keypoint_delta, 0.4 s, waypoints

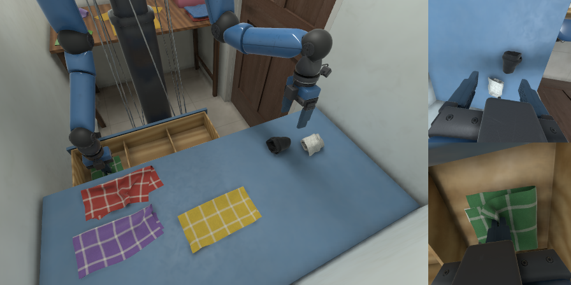R -434 792 447, 0 100 0, -91 0 -41, 2. L 272 487 485, 4 99 -13, -34 14 93, 79. Base. Camera 1444, 2 79 61, 100 -2 0

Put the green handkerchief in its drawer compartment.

R502508501495499498504499501 L500500500 B500500500
